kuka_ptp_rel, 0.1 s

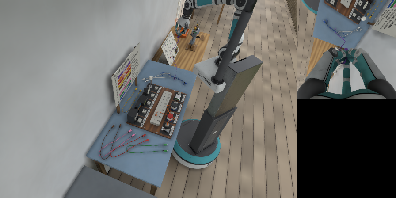R joints -14 0 117 6 55 -3, 494 131 1376, 11 12 -99, 97 22 14, 1, tips 0 -8 144, 8 -3 144, 5 7 145, -5 8 145, -9 -3 145. Torso joints 954. Base. Camera -631 1116 2196, 55 -35 -76, -49 -87 4

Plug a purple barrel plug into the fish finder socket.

PTP_REL {A1 -2.55, A2 2.79, A3 -0.48, A4 -1.77, A5 0.28, A6 -0.33}
GRIP(17.5)
